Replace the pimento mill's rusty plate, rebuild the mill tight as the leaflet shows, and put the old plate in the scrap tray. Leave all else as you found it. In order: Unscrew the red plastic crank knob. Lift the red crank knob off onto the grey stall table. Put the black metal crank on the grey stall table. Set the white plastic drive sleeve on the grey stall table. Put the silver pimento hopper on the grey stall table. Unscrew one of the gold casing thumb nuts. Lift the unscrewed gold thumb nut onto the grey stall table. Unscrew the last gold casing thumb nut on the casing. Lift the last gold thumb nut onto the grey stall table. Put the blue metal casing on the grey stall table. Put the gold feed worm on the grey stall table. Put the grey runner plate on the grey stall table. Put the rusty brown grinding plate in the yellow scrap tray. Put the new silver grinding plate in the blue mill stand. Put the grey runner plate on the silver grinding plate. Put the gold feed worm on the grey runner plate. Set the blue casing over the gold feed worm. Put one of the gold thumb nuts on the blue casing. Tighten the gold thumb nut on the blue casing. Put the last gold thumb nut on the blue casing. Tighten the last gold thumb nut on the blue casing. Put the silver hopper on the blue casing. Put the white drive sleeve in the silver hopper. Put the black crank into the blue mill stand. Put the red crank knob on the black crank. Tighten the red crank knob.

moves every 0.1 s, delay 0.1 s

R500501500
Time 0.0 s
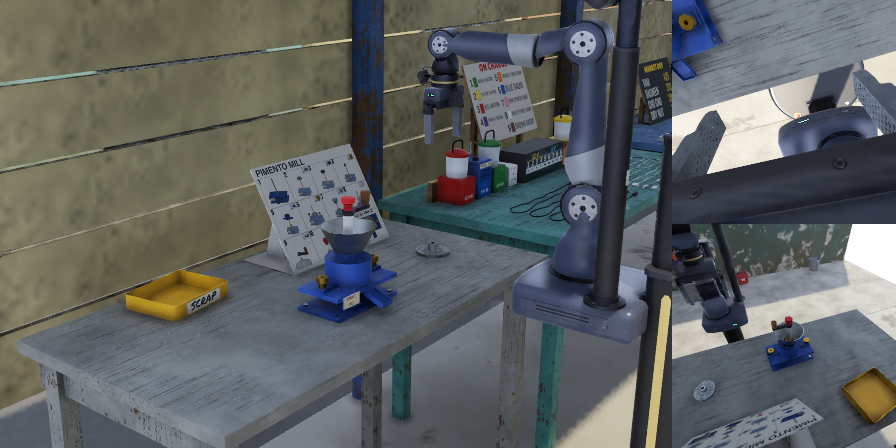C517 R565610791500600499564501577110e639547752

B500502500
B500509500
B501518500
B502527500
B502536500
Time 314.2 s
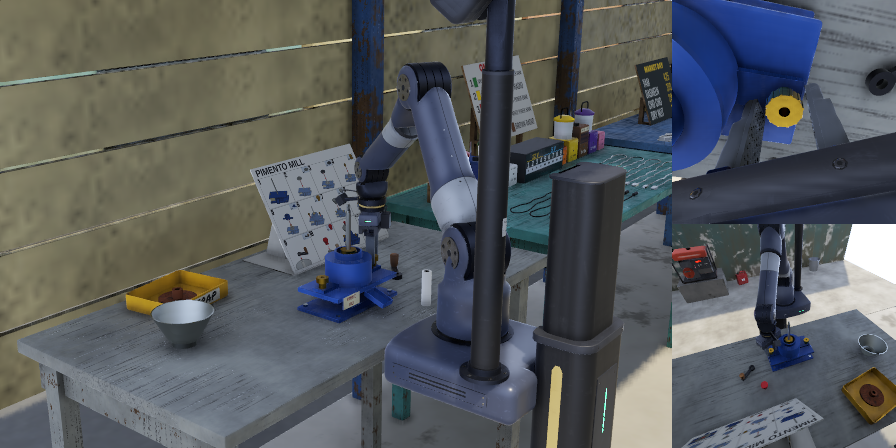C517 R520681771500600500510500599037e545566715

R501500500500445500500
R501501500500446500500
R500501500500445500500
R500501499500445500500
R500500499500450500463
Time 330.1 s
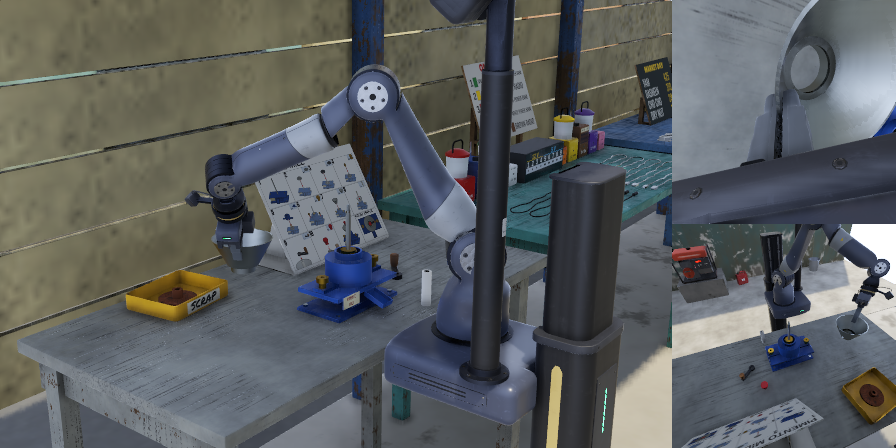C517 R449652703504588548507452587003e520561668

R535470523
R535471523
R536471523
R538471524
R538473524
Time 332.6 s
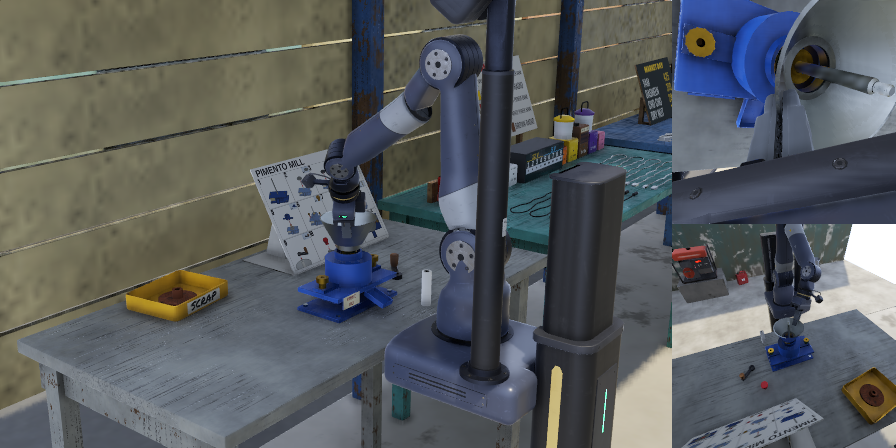C517 R505654740505587549507451587003e554549674

R500505500
R500510500
R500512500
R500510500
R500508500
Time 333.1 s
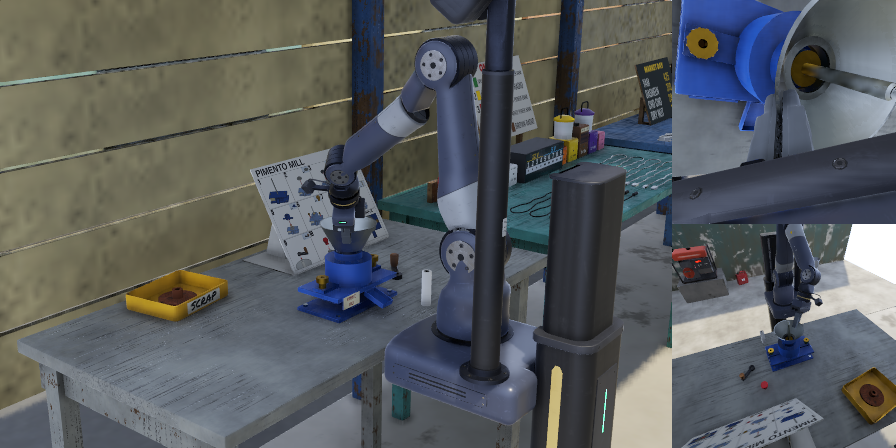C517 R505658740505587549507451587003e552549676

R501505500
R501503500
hold
hold
R501504500499499500528
hold
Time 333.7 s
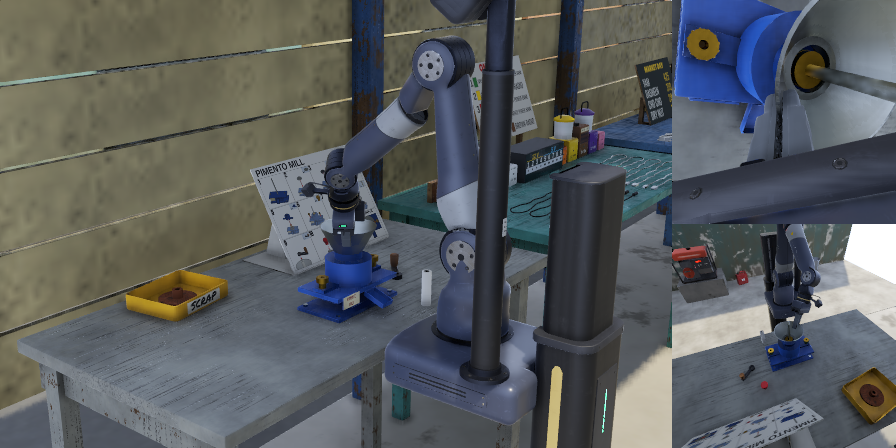C517 R505659740504587549507451587003e551549676

hold
hold
R500500500
hold
hold
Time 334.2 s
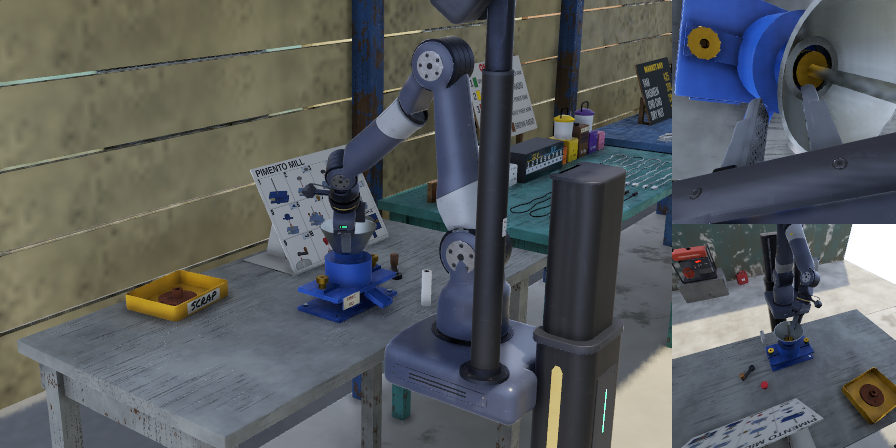C517 R505660740504587548507451587031e550550677

hold
hold
hold
R500501499
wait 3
R500496498
R500490494
R499483490
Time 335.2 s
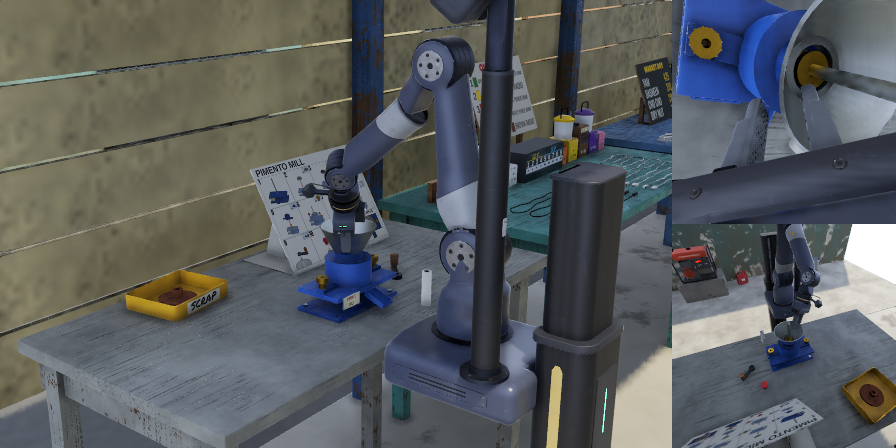C517 R505659740504587548507451587031e551549676

R501478488500501500516
R509475491499505500500
R521476497497511501500
R535483507493521502500
R546490514490530503500
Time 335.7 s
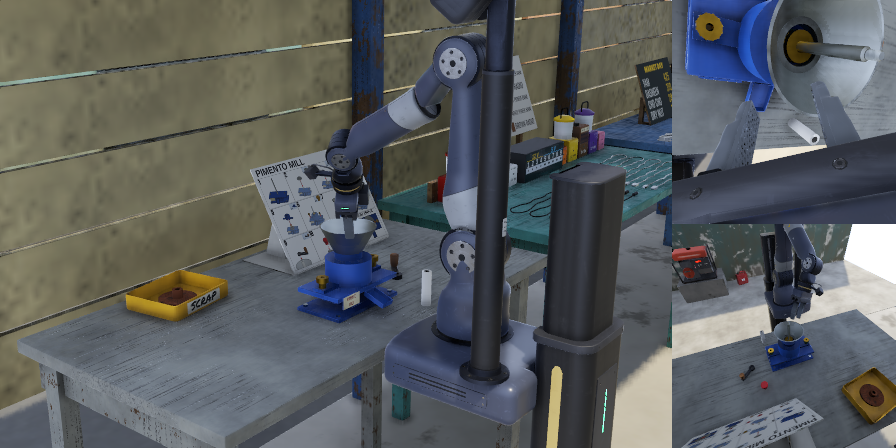C517 R509648735507588546514453587047e561547669

R548498517488535505500
R546505516488538507500
R542513515490539508500
R539520513491539509500
R535528511493538510500
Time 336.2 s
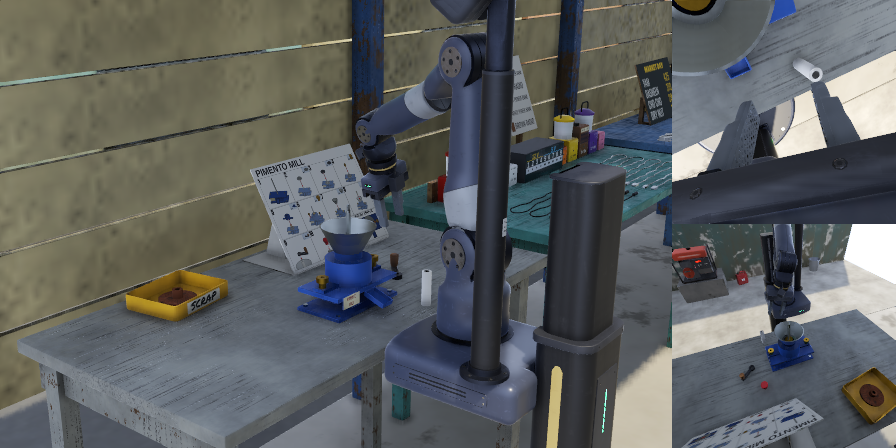C517 R533647743517597517570476567047e562548672

R531535510495537511500
R527539509496533511500
R524539508498527509500
R518532506500517505500
R512523504500508502500
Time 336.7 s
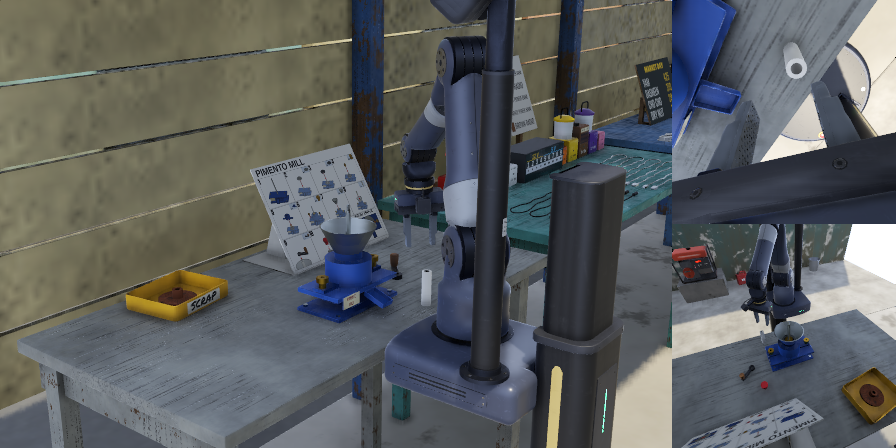C517 R549666749502600500599498511047e562550688

R506512502
R502504501
hold
hold
R500513499
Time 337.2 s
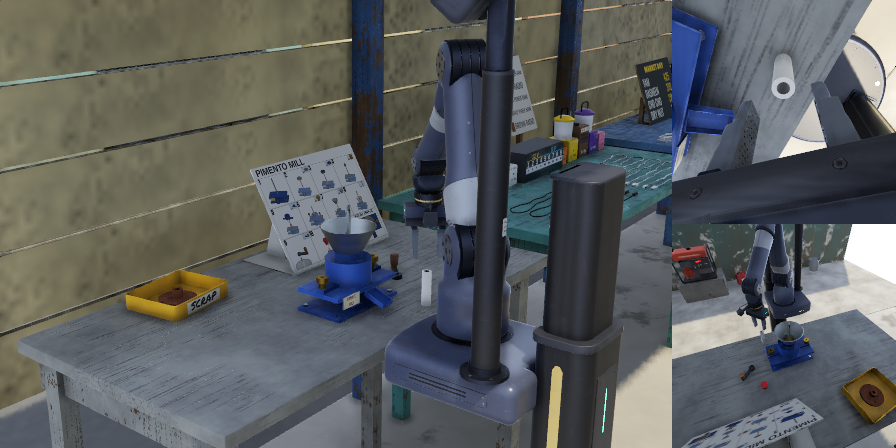C517 R552672750500600500600500504047e562552694

R500525499
R499529499
R499526499501500501500
R500520499
R500513500
